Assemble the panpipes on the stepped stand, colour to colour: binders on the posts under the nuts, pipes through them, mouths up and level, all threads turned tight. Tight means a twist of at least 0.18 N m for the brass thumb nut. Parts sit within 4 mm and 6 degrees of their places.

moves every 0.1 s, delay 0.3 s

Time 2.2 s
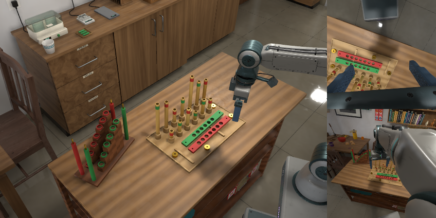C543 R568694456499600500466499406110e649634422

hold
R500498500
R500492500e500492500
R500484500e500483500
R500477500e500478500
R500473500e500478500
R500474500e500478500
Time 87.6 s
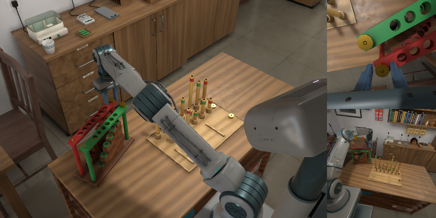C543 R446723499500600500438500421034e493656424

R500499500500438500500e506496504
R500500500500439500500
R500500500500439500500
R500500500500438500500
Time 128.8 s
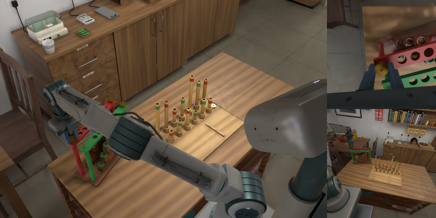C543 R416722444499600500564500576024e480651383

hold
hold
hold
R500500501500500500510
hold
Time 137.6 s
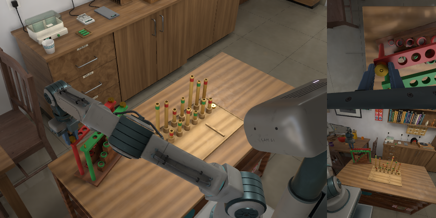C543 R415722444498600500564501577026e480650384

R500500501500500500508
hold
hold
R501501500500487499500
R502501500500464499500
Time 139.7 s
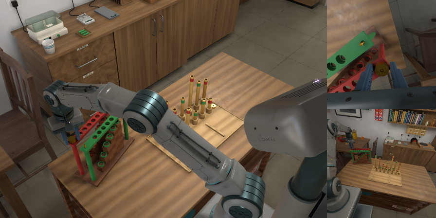C543 R416723444499600500427500432034e490643401

R500499500499441500500e504500509
R500499500500442500500
R500500500500442500500
R500500500500441500500
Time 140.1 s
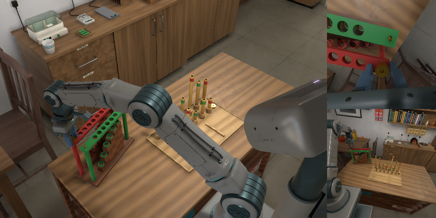C543 R416723445499600500504500400034e492643405

R500500501500441500500
R500500500500441500500
R500500500500441500500
R500500500500442500500
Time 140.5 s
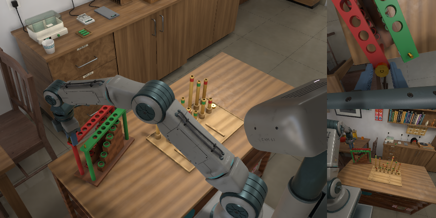C543 R416723445500600500578501438034e494643410

R500500500500442500500
R500499500500441500500
R500499500500441500500
R500500500500441500500
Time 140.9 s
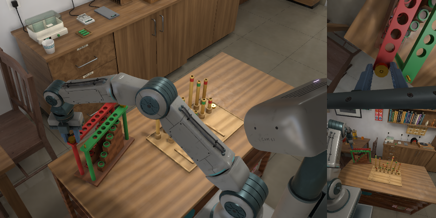C543 R416723445500600500598500518034e496644415

R501500500500454500500
R500500500500477500500
hold
R500500500
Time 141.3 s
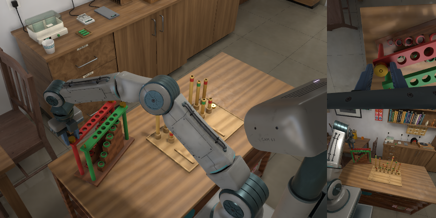C543 R416723445500600501556500583034e498645420

hold
R501500500500500500466
R500500500
hold
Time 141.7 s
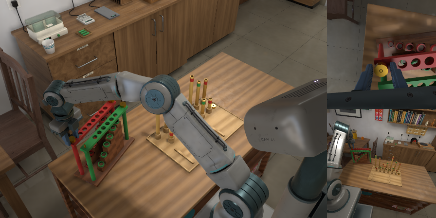C543 R416723445499600501551500586034e498646420

hold
R501500501500513500500
R501500501500536500500
R501500501500553500500
R501500501500559500500
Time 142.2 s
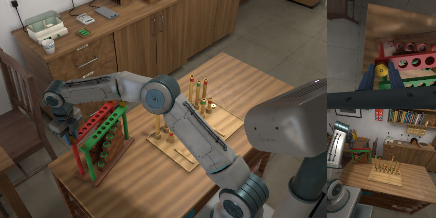C543 R416723444499600501552500585026e498645420

R501500501500560500500
R501500501500560500500
R501501501500560500500
R501501501500559500500
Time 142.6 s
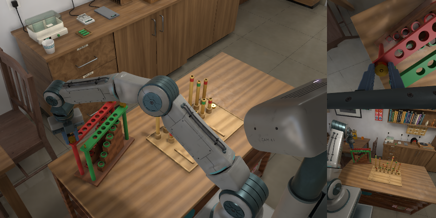C543 R416723444500600500599500517026e496644415

R501501501500559500500
R501501501500560500500
R501501501500560499500
R501501501500559499500
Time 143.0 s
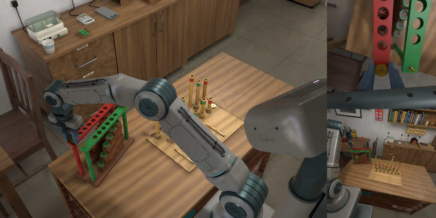C543 R416723444499600500583501445026e495643410

R501501501500559499500
R501501501500560499500
R501501501500560499500e492502485
R501501501500559499500
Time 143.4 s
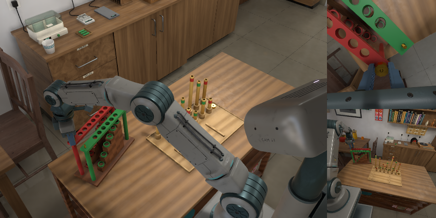C543 R416723444499600500501500400026e492643406

R501501501500559499500
R501501501500559499500
R501502501501559499500
R501502501501559499500
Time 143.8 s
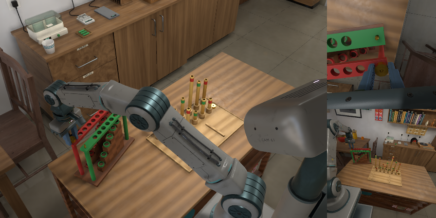C543 R416723444499600500432499427026e489643400

R501502502500559499500
R501502502500559499500
R501502502500560499500
R501502501501560499500
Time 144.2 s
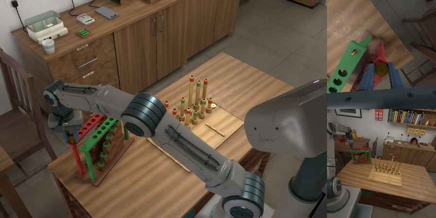C543 R416723444499600500400499504026e487644396

R501502501501559499500
R501502501500559499500
R502502501500552499500
R502502501500540499500
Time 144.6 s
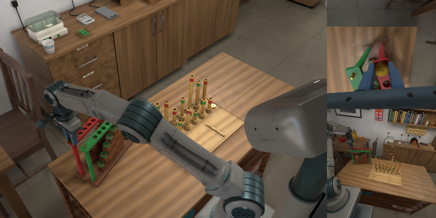C543 R416723444499600500447499585026e484646391

R502502501500525499500
R502502501500512499500
hold
R501502501
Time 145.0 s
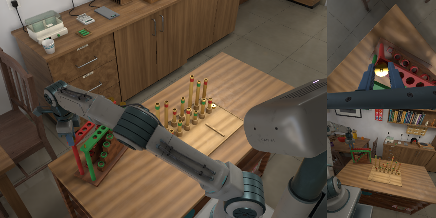C543 R416723444499600500503500600026e482647388

hold
R501502501500504500500
R501502501500510500500
R501502501500511499500
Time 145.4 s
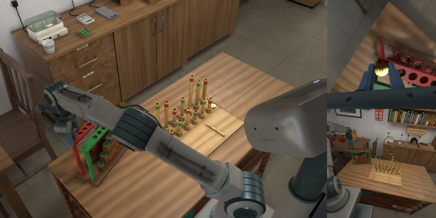C543 R416723444499600500506500600026e482648388

hold
hold
hold
R500502502501510500500
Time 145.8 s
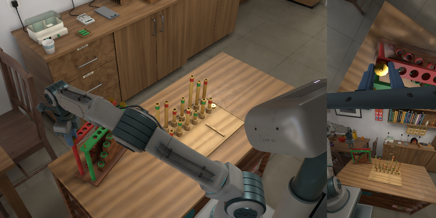C543 R416723444499600500517500598026e482648387

R500502502501518500500
R500502502500514500500
Re497504497
hold
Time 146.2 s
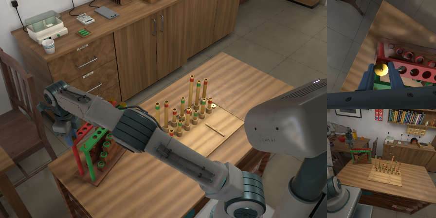C543 R416723444499600500526500596026e482649387

hold
R500502502501516500500
R500502502501530500500
R501501502500523499500
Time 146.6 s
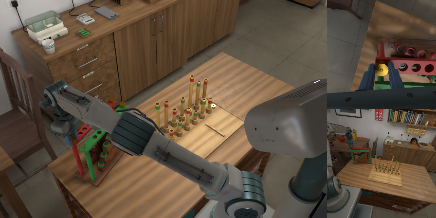C543 R416723444499600500535500594025e481649386

hold
R501501502500503500500
hold
hold
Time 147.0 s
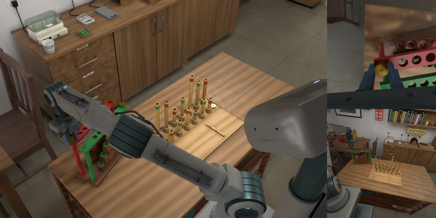C543 R416723444499600500559500581024e480651385

R501501502500501500512
hold
hold
R500501499
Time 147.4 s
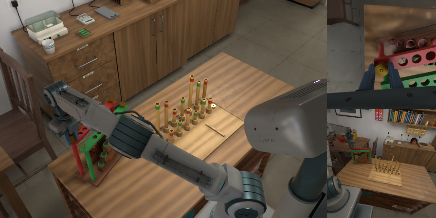C543 R416723444499600500560500580024e480650385

R500499499
R500489498
R501478500500499500500
R508472505500498500500
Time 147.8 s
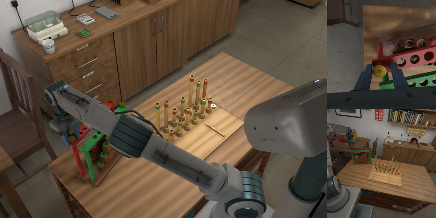C543 R416723445499600500561500580036e480650385

R518473512500496500500
R531484522500493500500
R541496528500490500500
R545503531500486500500
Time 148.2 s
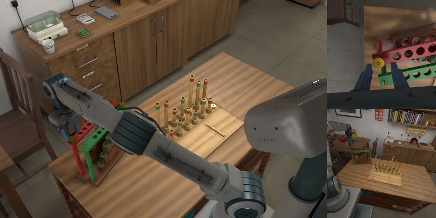C543 R419713447499600500558500581036e483646386

R546504530500482500500
R546504530500478500500
R546504531500475500500
R546504531500472500500
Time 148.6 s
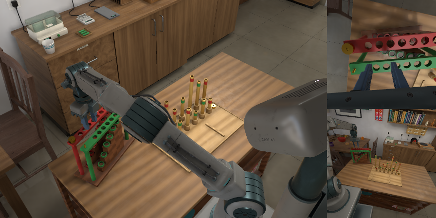C543 R437713459499600500541500591036e491638390

R546504530499468500500
R546504530499464500500
R546504531500461500500
R545503531500458500500
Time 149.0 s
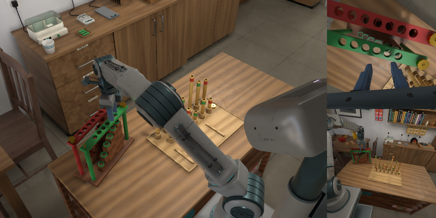C543 R457715472499600500501500600036e500632398

R545504531500456500500
R546504531500455501500
R546504531500455501500
R546504531500455500500
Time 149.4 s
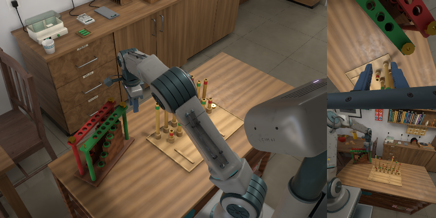C543 R476716485500600500445500583036e509629408

R546504531500455500500
R545504531500456500500
R546504531500456500500e521506524
R546504530500455500500e521507524
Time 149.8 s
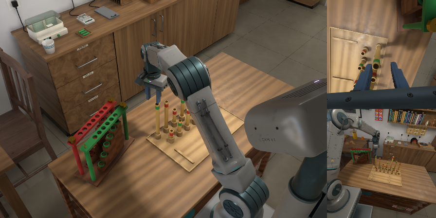C543 R496718498500600499405500532036e519629419

R545504530500455500500
R546504531500455501500
R546504531500455501500
R546505531500456500500
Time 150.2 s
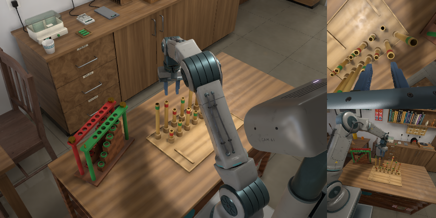C543 R515720511500600500405500469036e529631429

R545505531501458500500
R545508531501460500500
R545512530500463500500
R542519529500467500500
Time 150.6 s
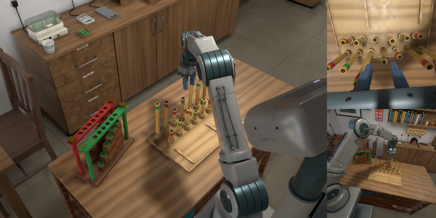C543 R535722524500600500442500418036e541637440

R540525527500471501500
R536532524501475500500
R531539521501478500500
R524545517501481500500
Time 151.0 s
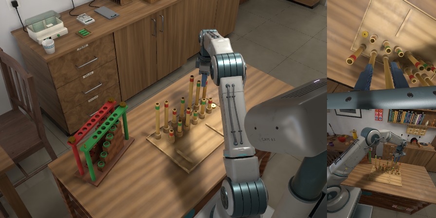C543 R553729536500600500488500401036e553648451

R518550513500485500500
R513552508500489500500
R507551505501492500500
R503540503
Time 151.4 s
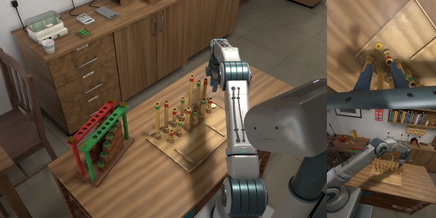C543 R564748544500600500516500401036e560663460

R501528501
R500514500500500500500
R500505499
hold
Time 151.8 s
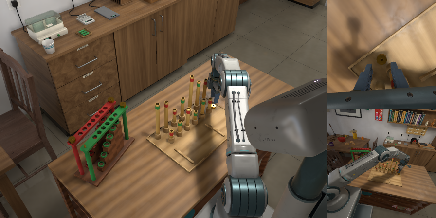C543 R566765545500600501523501403036e562673464

hold
hold
R499509499
R499518499
R499519499
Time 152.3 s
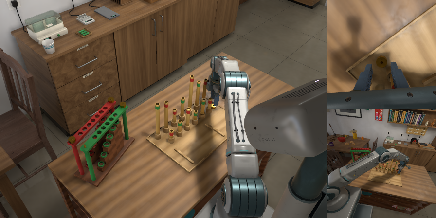C543 R566767545500600501523500403036e562674464

R500513500501500500464
R500506500
hold
hold
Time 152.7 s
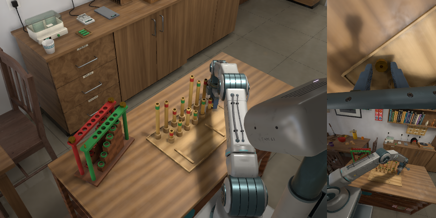C543 R566773545500600501523501403024e562677465

R500500500
R500491500
R500478499500499500500
R498461498500498500500
R495451495499496500500
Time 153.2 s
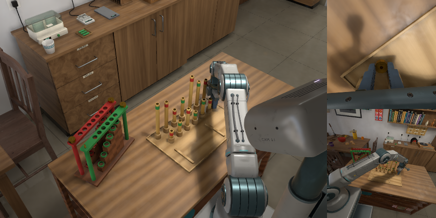C543 R566772545500600501523501403024e562676465

R490447490499494500500
R486449484500491500500
R479455476500489500500
R473462470500487500500e487456473
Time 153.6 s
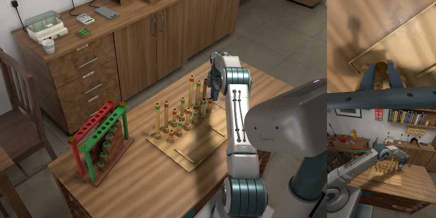C543 R564754543500600501529501404024e561664460

R468472464499484500500e485459472
R465481461499481500500
R463486460500479500500
R462488460500477500500
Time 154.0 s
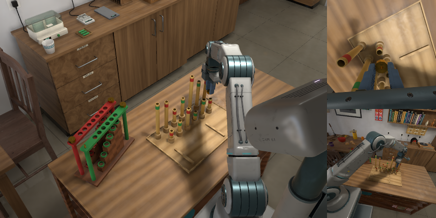C543 R553738531500600501546501411024e556645449

R461488460500474500500
R460489461499472500500
R460489462499471500500
R460489463500471500500
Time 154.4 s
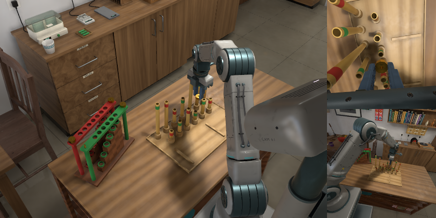C543 R535732512500600502577501436024e553632437

R459488464500471501500
R458488464499471500500
R458489465499471500500
R457489465500471500500
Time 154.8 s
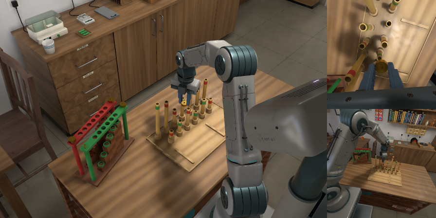C543 R520728498500600502595501469024e550624427

R457489466500471500500
R456488466500471500500
R456489467499471500500
R456489468499471500500
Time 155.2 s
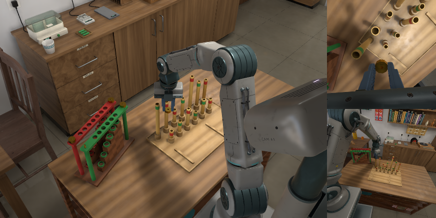C543 R502723483500600501599500511024e546621420

R455489469500471500500
R455489469500471501500
R454488469500473501500
R454488470500475500500
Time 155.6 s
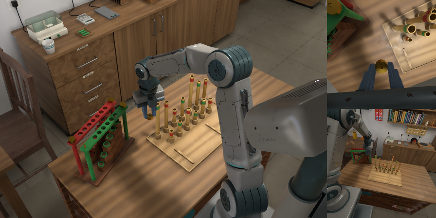C543 R483718470500600501585500552024e541620417

R453489471500478500500
R453490471499480500500
R453489472499483500500
R453489472500485500500
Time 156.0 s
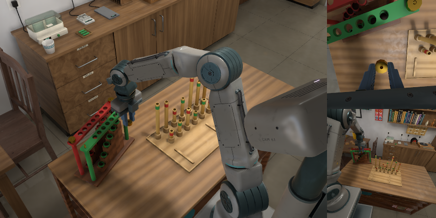C543 R463713457499600501561500580024e535621417

R452489473500488500500
R453490474500490500500
R460499478500492501500
R469509483500495501500
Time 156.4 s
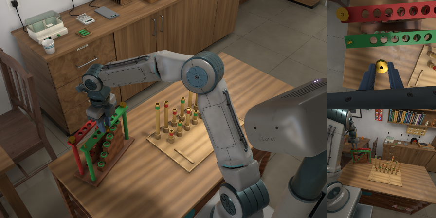C543 R443709445500600500541500591024e523626418

R482517490500497500500
R493520496
R499514499
R501505500
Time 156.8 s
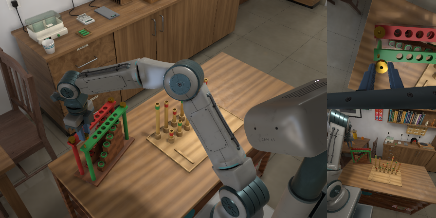C543 R429711437500600500533500594024e513633419

hold
hold
hold
R500500500
R500502500
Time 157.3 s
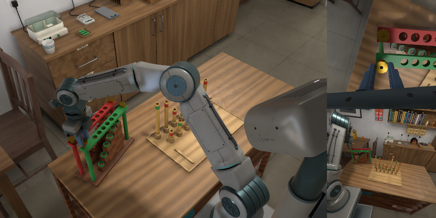C543 R429715437500600500533500594024e512633419

R500505500
R500506500
R501506499
R501506499
R500506500
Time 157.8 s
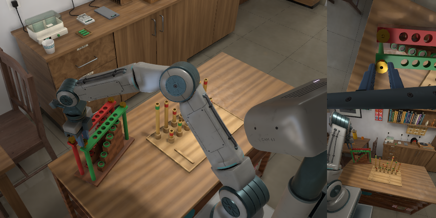C543 R429717437500600500533500594024e512634420

R500505500
R500506500
R500505500
hold
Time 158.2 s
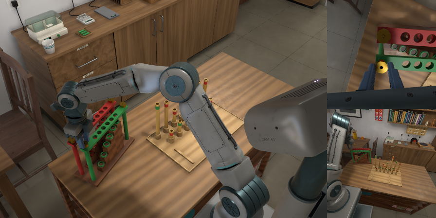C543 R429719437500600500533500594024e511634420

hold
R500500500
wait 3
R500500500500500500510
hold
